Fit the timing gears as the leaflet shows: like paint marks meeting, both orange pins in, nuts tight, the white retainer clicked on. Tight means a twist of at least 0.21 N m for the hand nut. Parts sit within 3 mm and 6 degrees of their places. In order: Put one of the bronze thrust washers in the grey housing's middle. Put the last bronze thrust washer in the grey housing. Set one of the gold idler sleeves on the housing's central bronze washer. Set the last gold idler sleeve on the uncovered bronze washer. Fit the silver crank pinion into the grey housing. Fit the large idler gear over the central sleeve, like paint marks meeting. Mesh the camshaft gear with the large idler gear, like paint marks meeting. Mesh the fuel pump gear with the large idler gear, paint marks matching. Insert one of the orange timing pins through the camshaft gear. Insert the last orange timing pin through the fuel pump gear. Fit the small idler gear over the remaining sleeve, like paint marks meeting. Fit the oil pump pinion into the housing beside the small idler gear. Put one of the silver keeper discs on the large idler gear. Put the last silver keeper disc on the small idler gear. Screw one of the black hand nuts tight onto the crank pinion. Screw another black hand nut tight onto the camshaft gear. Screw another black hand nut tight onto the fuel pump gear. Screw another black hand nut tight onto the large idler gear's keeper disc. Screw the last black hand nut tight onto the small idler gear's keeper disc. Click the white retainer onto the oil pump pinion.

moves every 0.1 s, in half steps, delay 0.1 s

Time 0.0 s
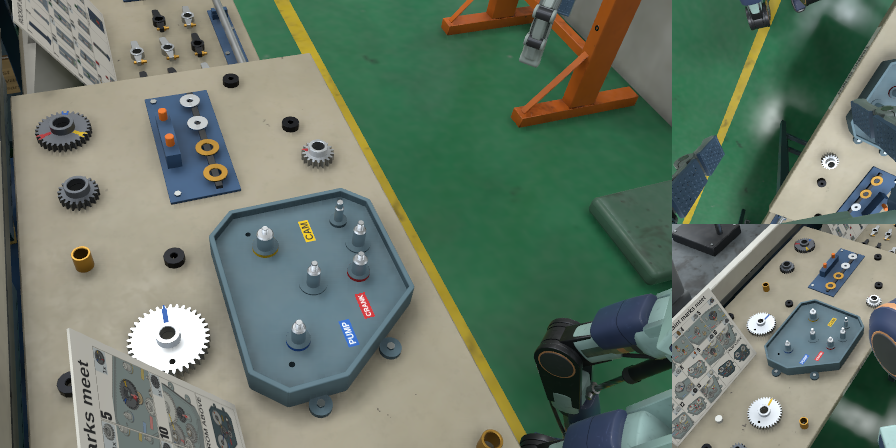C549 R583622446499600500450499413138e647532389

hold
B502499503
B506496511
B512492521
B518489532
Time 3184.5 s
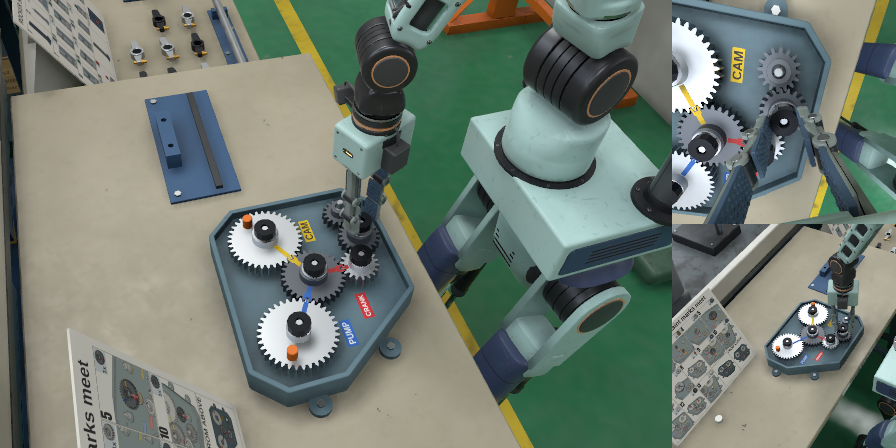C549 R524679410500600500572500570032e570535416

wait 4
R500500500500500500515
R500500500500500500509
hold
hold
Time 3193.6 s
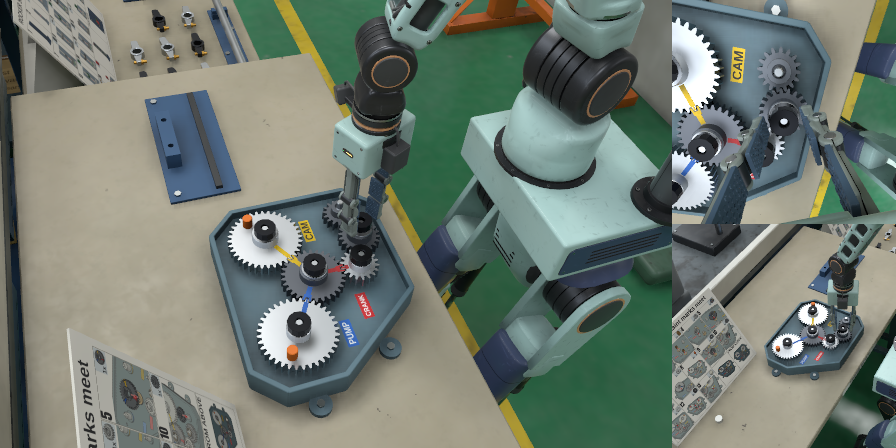C549 R524679410500600500572500570040e570535416

hold
hold
hold
hold
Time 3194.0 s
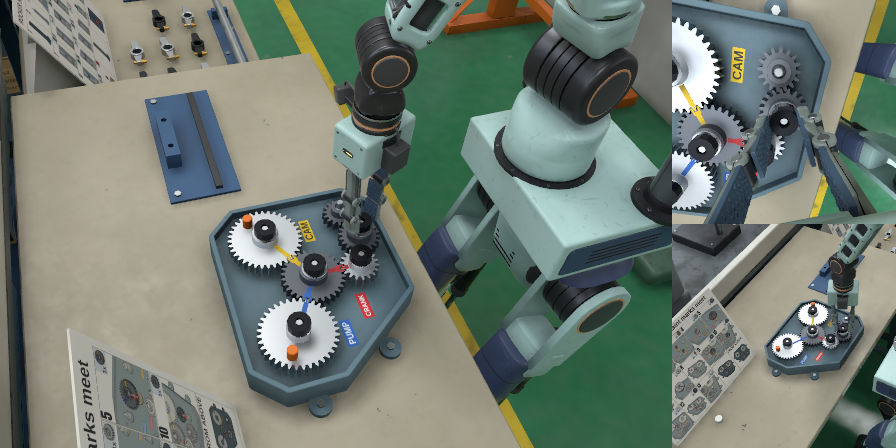C549 R524679410500600500572500570031e570535416

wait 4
R500500500500500500515
R500500500500500500509
hold
hold
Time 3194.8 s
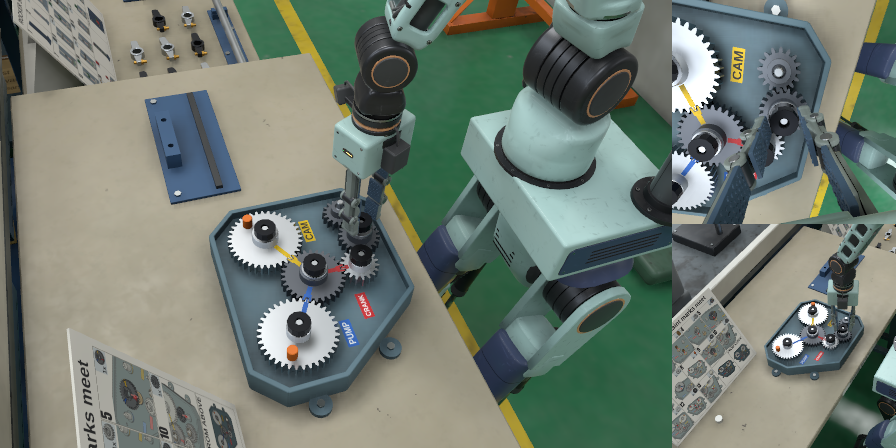C549 R524679410500600500572500570040e570535416

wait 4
R500500500500500500478
hold
hold
hold
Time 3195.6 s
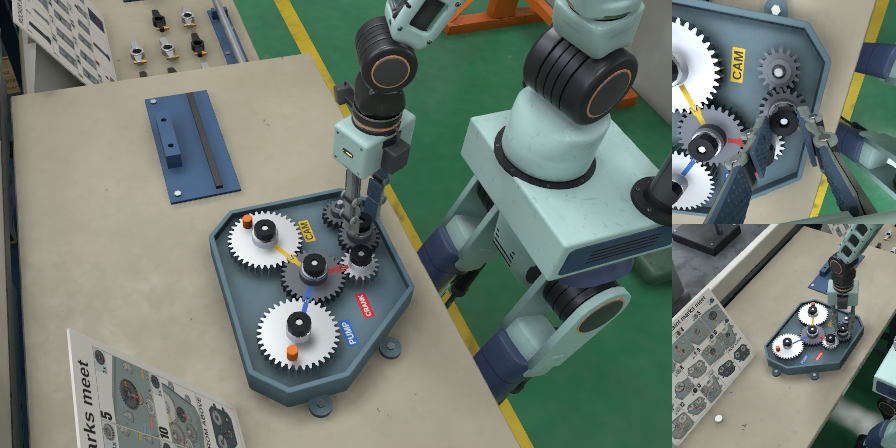C549 R524679410500600500572500570032e570535416

hold
hold
hold
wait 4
R500500500500500500514
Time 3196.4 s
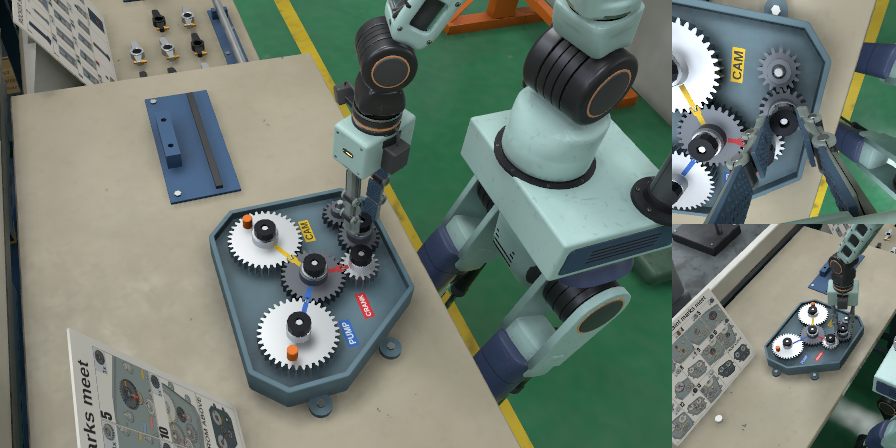C549 R524679410500600500572500570031e570535416

R500500500500500500509
hold
hold
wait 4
R500500500500500500478
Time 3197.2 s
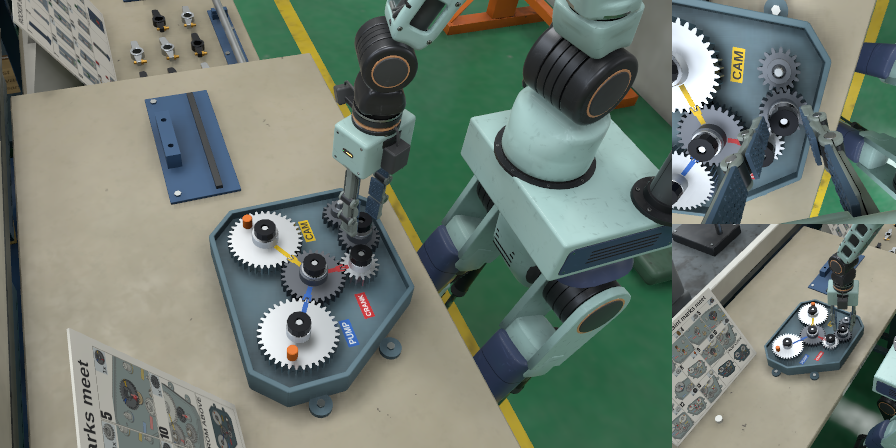C549 R524679410500600500572500570040e570535416

hold
hold
hold
hold
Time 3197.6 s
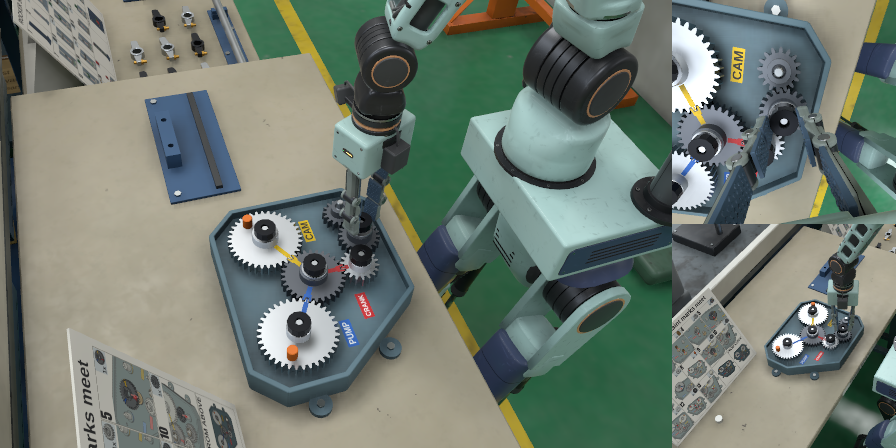C549 R524679410500600500572500570032e570535416

hold
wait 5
R500500500500500500514
R500500500500500500509
hold
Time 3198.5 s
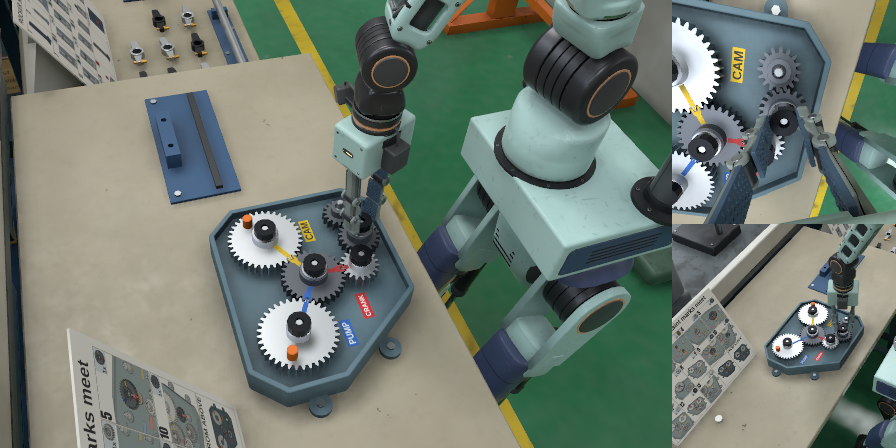C549 R524679410500600500572500570032e570535416

hold
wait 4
R500500500500500500478
hold
hold
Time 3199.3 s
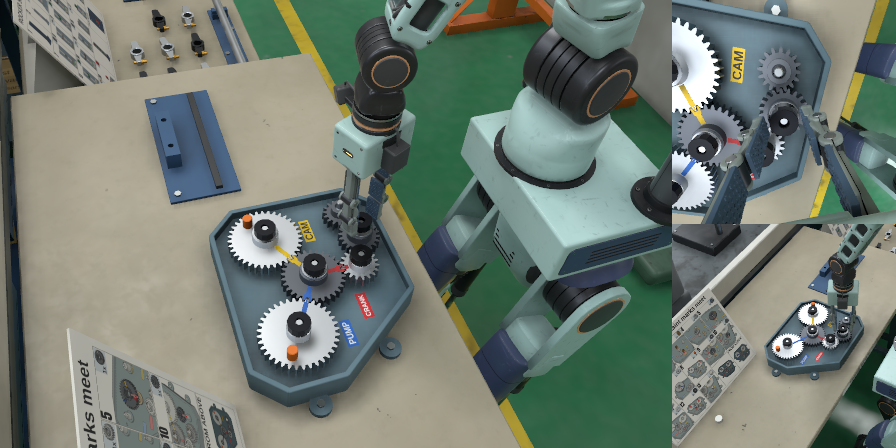C549 R524679410500600500572500570039e570535416

hold
hold
hold
hold
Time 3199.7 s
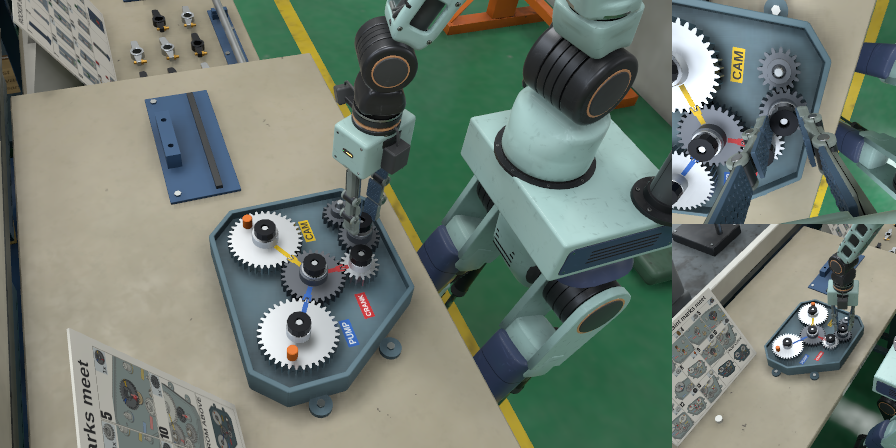C549 R524679410500600500572500570031e570535416

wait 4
R500500500500500500514
R500500500500500500509
hold
hold
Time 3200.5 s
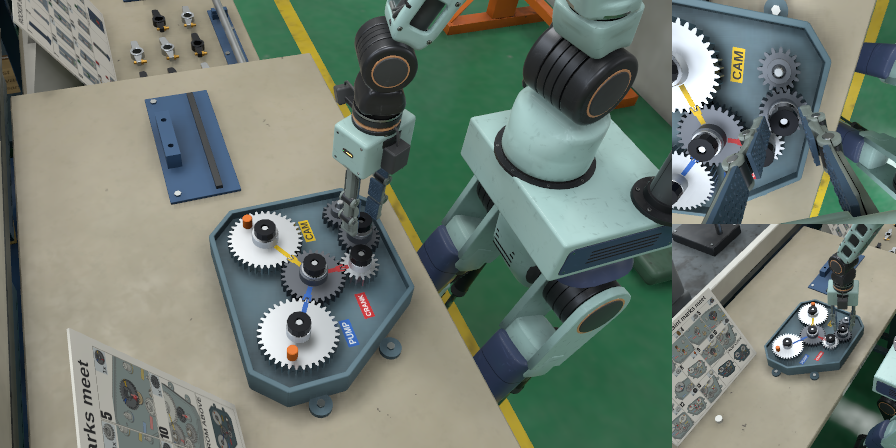C549 R524679410500600500572500570041e570535416

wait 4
R500500500500500500478
hold
hold
hold
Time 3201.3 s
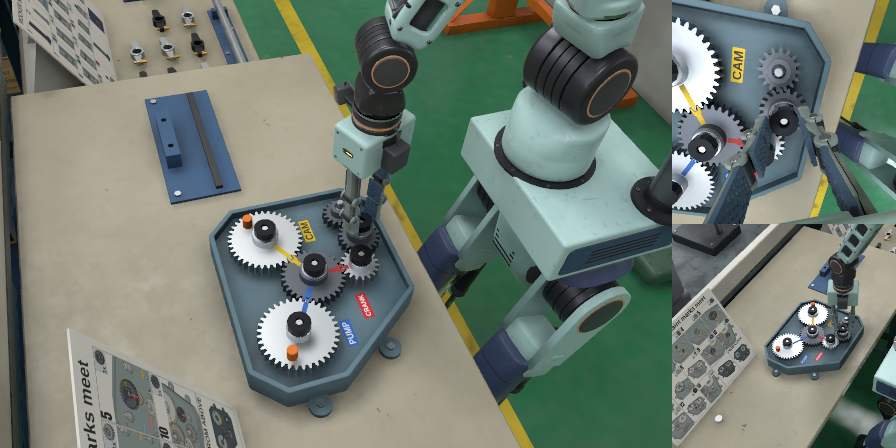C549 R524679410500600500572500570032e570535416

hold
hold
hold
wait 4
R500500500500500500515
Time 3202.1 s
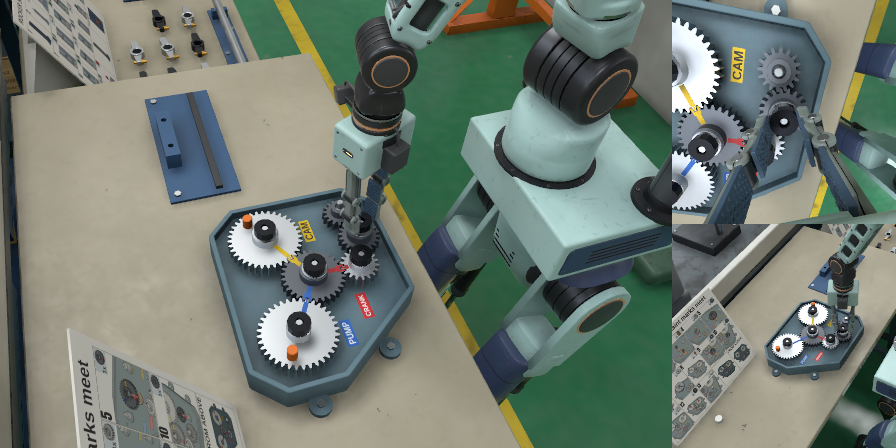C549 R524679410500600500572500570031e570535416

R500500500500500500509
hold
hold
hold
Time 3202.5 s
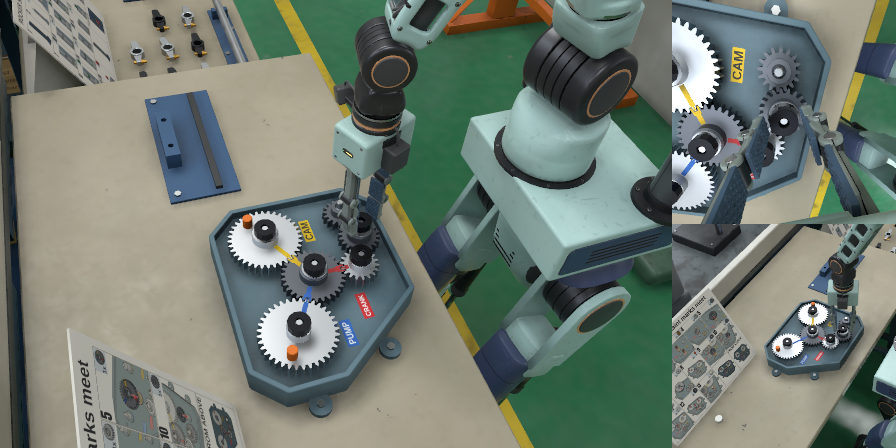C549 R524679410500600500572500570041e570535416

hold
hold
hold
R500500500500500500478
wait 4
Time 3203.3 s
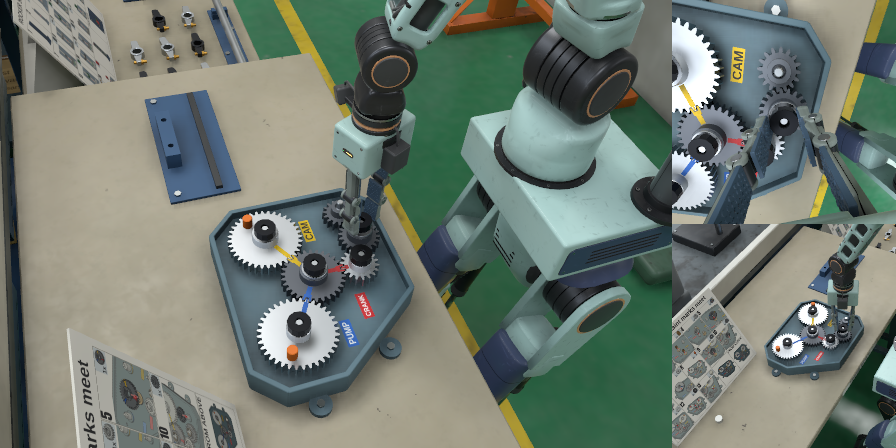C549 R524679410500600500572500570032e570535416

hold
hold
hold
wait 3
R500500500500500500515
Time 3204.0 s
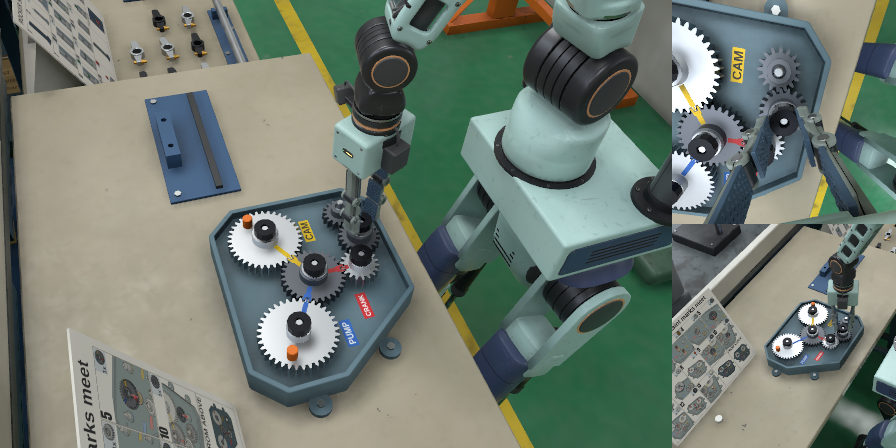C549 R524679410500600500572500570031e570535416

R500500500500500500509
hold
hold
hold
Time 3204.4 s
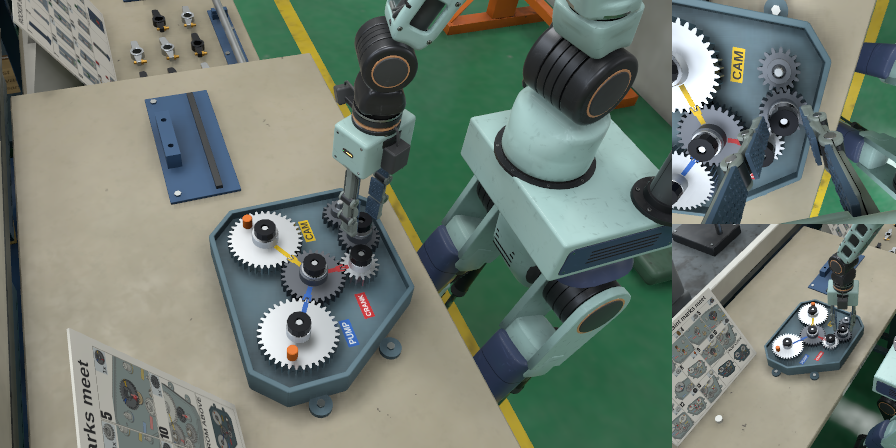C549 R524679410500600500572500570040e570535416

hold
hold
hold
R500500500500500500478
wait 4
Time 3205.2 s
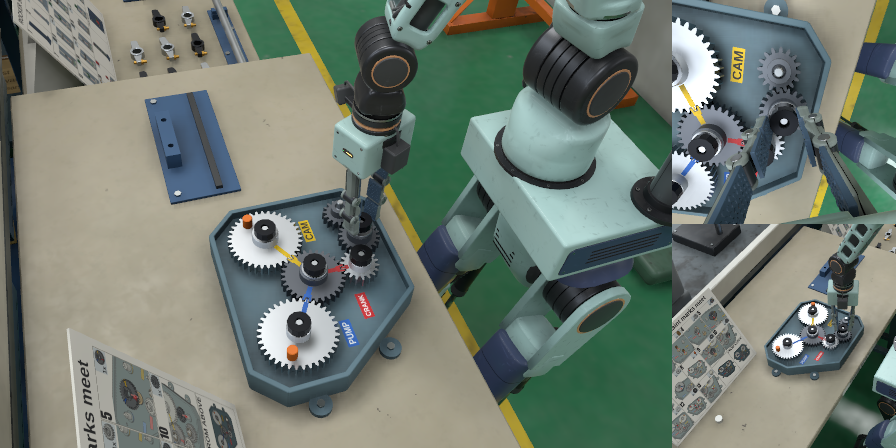C549 R524679410500600500572500570032e570535416

hold
hold
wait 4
R500500500500500500515
R500500500500500500509
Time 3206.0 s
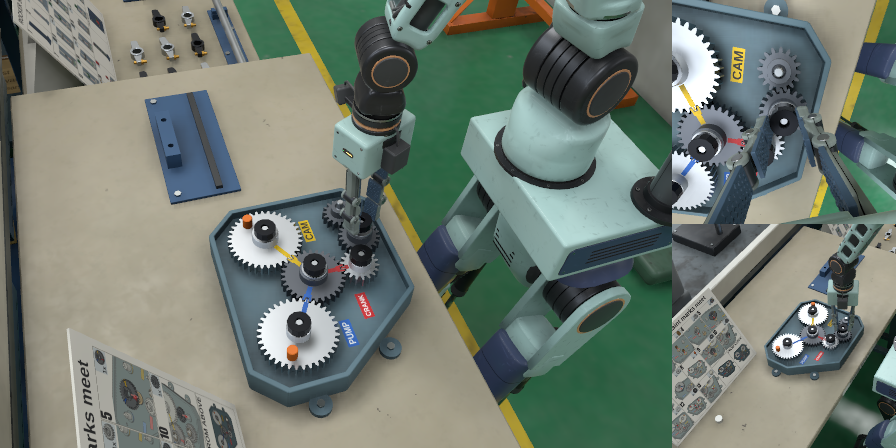C549 R524679410500600500572500570031e570535416

hold
hold
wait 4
R500500500500500500478
hold
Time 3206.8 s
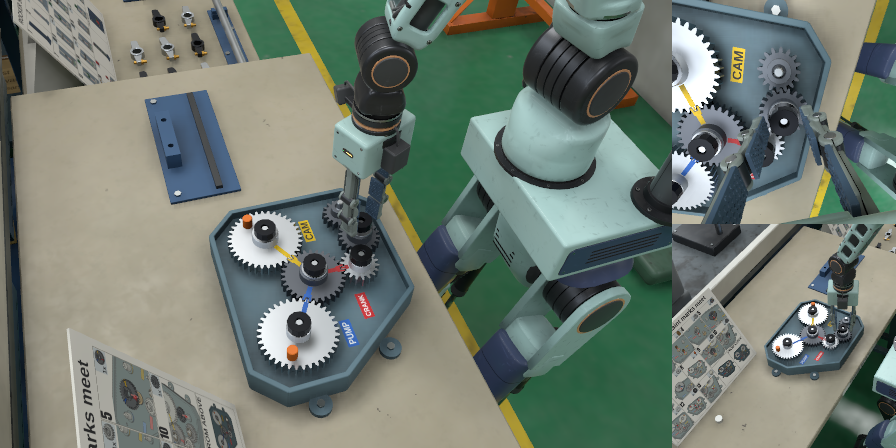C549 R524679410500600500572500570040e570535416

hold
hold
hold
hold
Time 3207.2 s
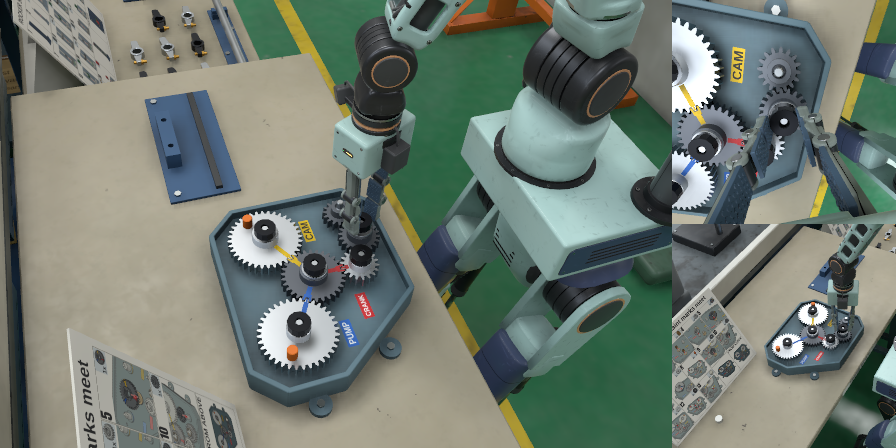C549 R524679410500600500572500570032e570535416

hold
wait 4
R500500500500500500514
R500500500500500500509
hold
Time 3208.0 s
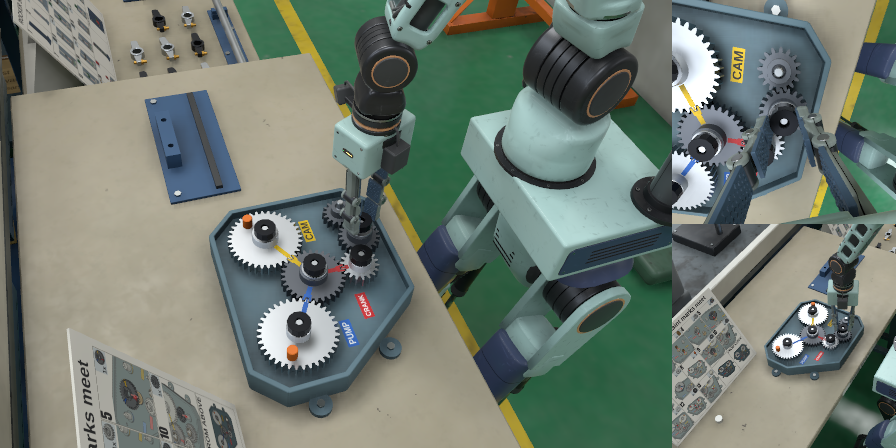C549 R524679410500600500572500570033e570535416

hold
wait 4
R500500500500500500478
hold
hold
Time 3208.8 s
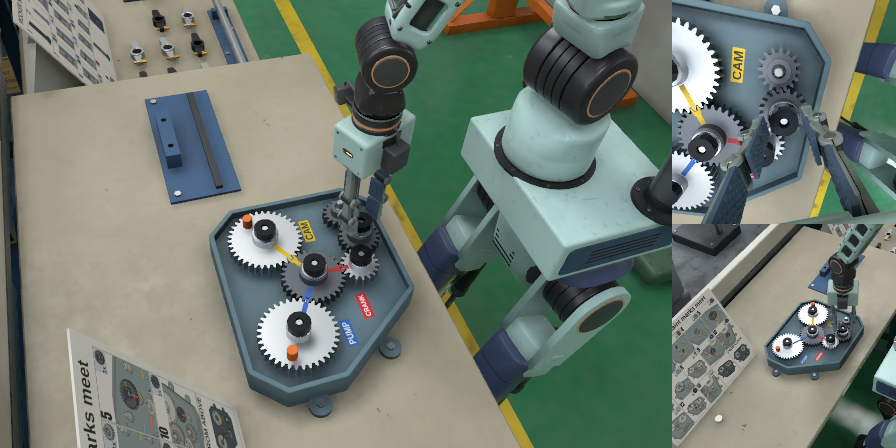C549 R524679410500600500572500570040e570535416

hold
hold
hold
hold
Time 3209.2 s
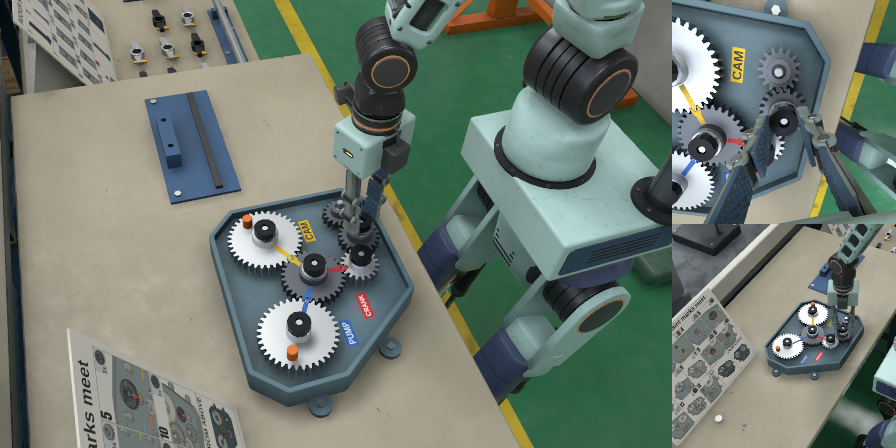C549 R524679410500600500572500570031e570535416

hold
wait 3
R500500500500500500515
R500500500500500500509
hold
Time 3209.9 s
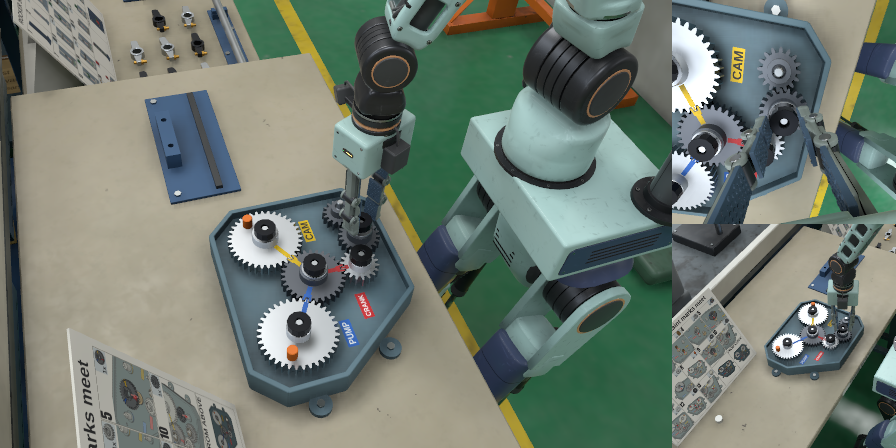C549 R524679410500600500572500570038e570535416

hold
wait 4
R500500500500500500478
hold
hold
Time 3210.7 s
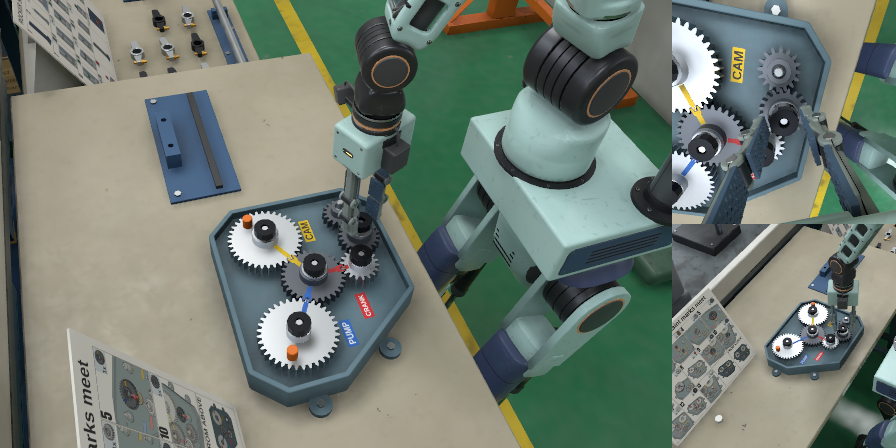C549 R524679410500600500572500570036e570535416

hold
hold
hold
hold
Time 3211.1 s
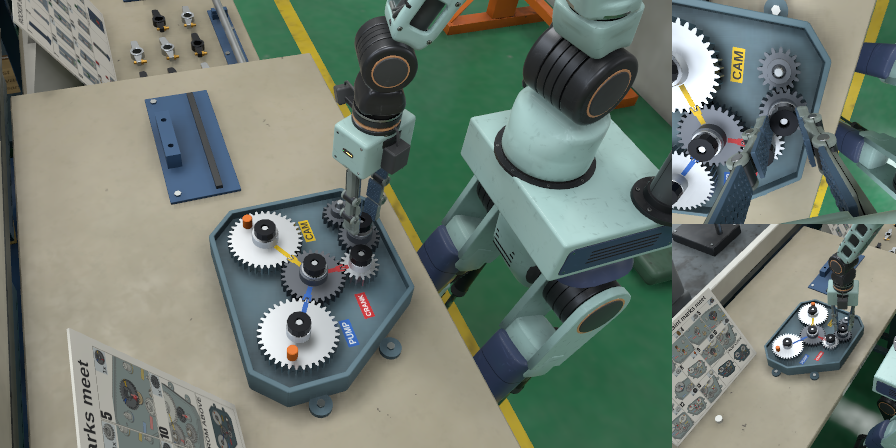C549 R524679410500600500572500570031e570535416

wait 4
R500500500500500500515
R500500500500500500509
hold
hold
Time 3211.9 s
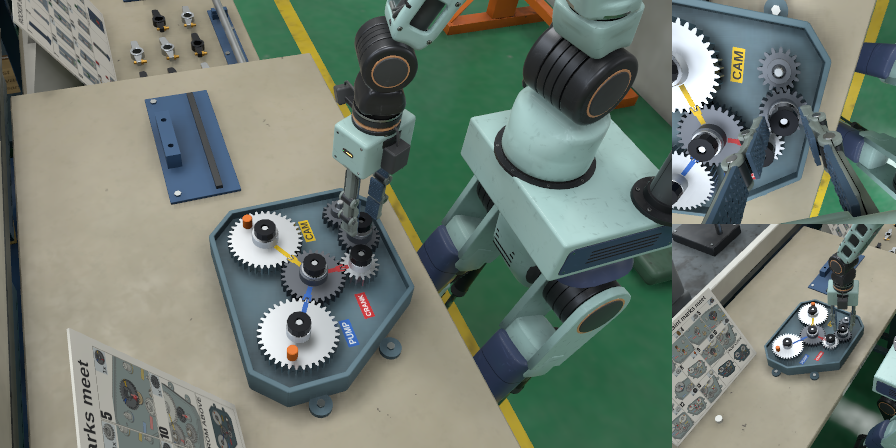C549 R524679410500600500572500570041e570535416

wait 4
R500500500500500500478
hold
hold
hold
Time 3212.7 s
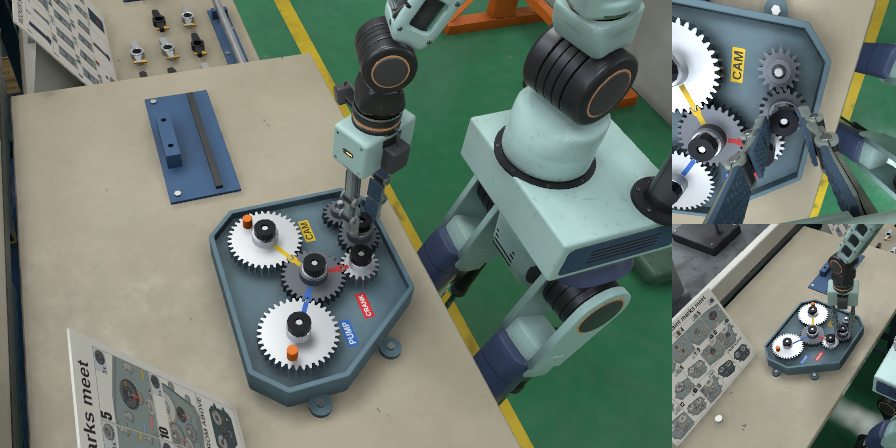C549 R524679410500600500572500570032e570535416

hold
hold
hold
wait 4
R500500500500500500515
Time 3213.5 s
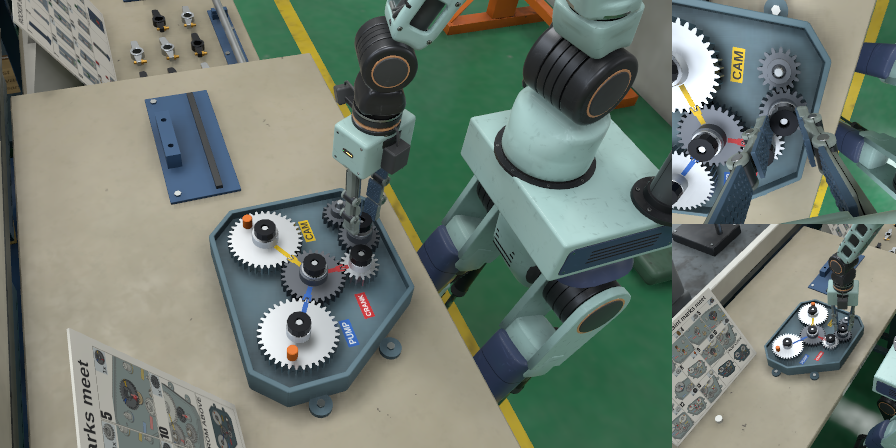C549 R524679410500600500572500570031e570535416

R500500500500500500509
hold
hold
hold
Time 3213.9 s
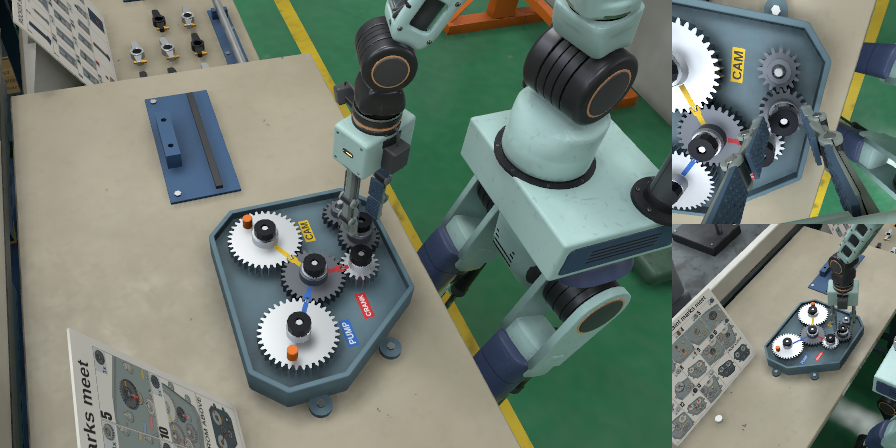C549 R524679410500600500572500570040e570535416

hold
hold
hold
R500500500500500500478
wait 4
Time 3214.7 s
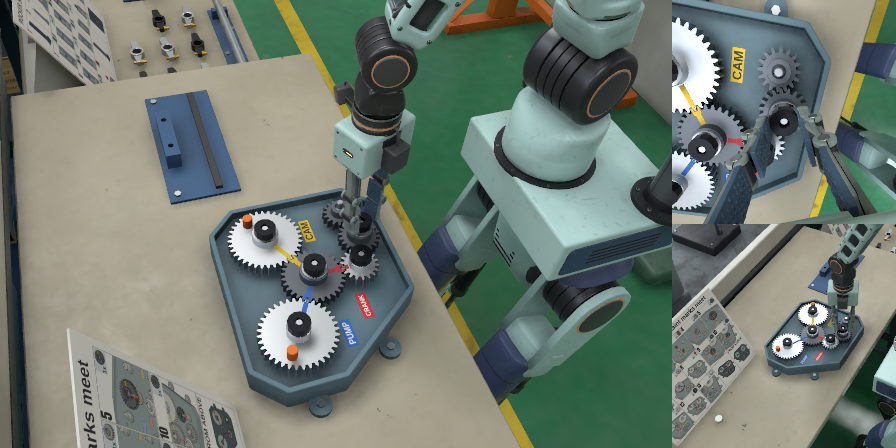C549 R524679410500600500572500570032e570535416

hold
hold
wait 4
R500500500500500500515
R500500500500500500509
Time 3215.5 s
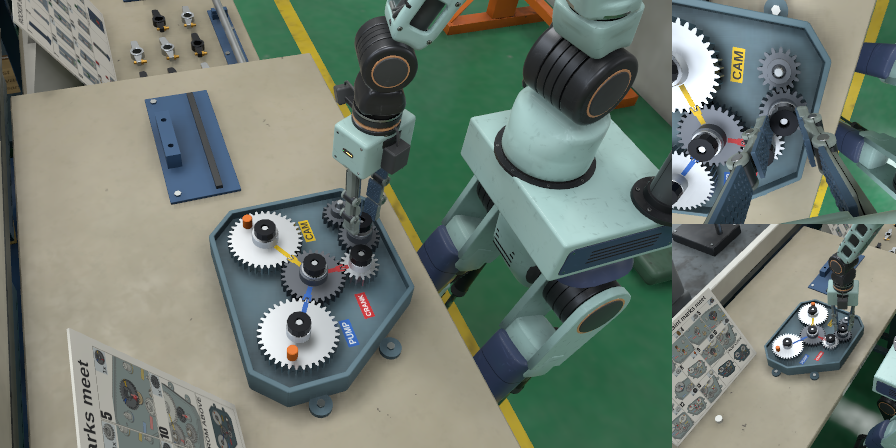C549 R524679410500600500572500570031e570535416

hold
hold
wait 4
R500500500500500500478
hold
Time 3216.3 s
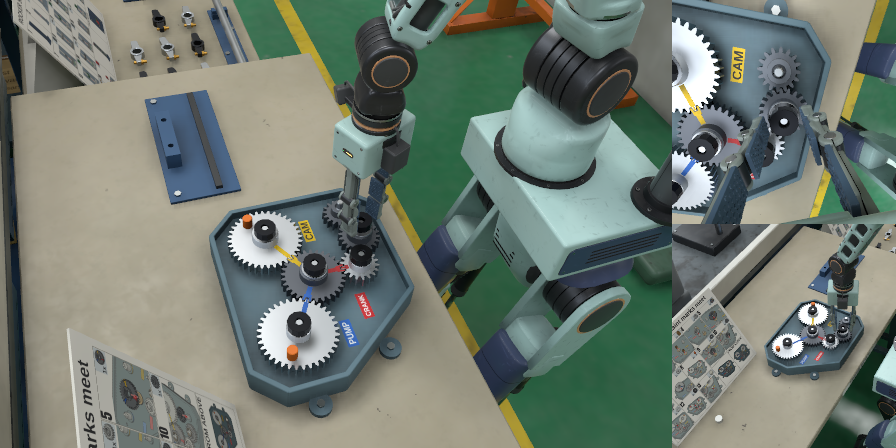C549 R524679410500600500572500570040e570535416

hold
hold
hold
hold
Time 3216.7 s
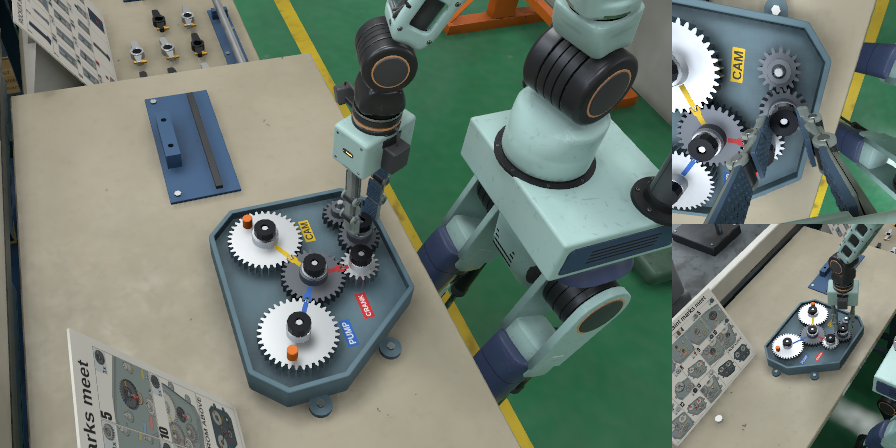C549 R524679410500600500572500570032e570535416

hold
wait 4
R500500500500500500515
R500500500500500500509
hold
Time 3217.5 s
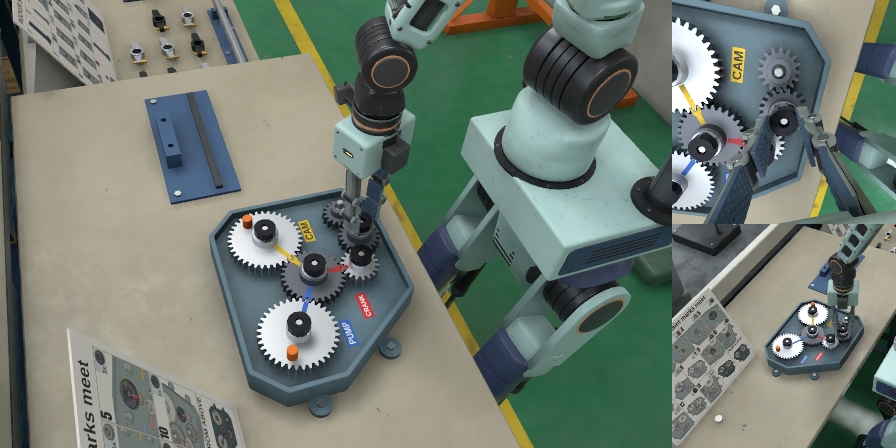C549 R524679410500600500572500570033e570535416

hold
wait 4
R500500500500500500478
hold
hold
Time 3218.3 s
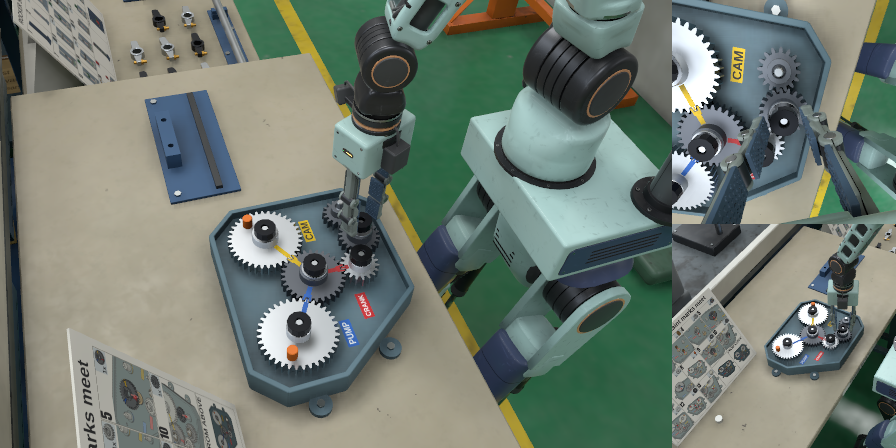C549 R524679410500600500572500570037e570535416

hold
hold
hold
hold
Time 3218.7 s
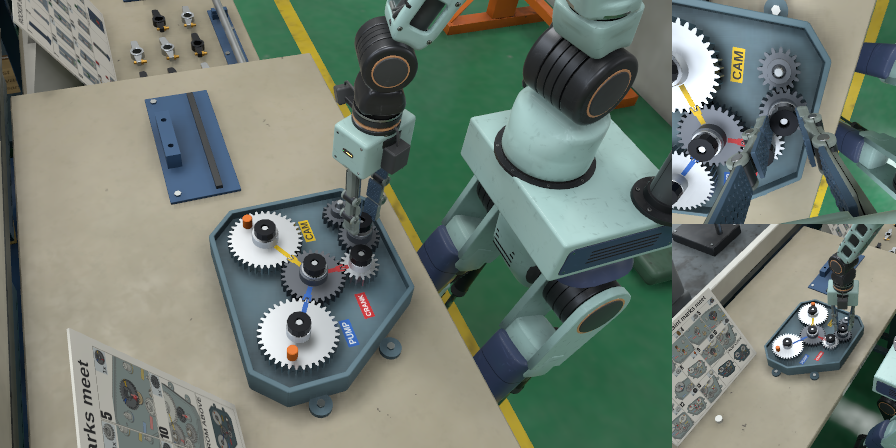C549 R524679410500600500572500570031e570535416

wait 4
R500500500500500500515
R500500500500500500509
hold
hold
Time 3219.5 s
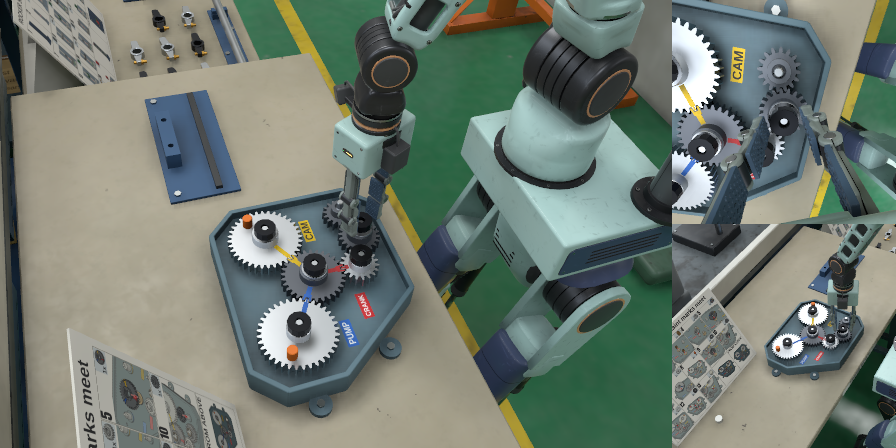C549 R524679410500600500572500570040e570535416

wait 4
R500500500500500500478
hold
hold
hold
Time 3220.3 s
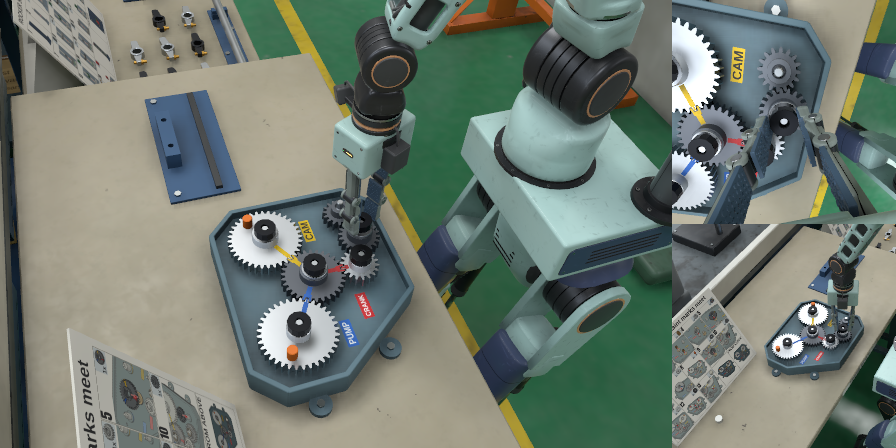C549 R524679410500600500572500570032e570535416

hold
hold
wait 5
R500500500500500500514
R500500500500500500509
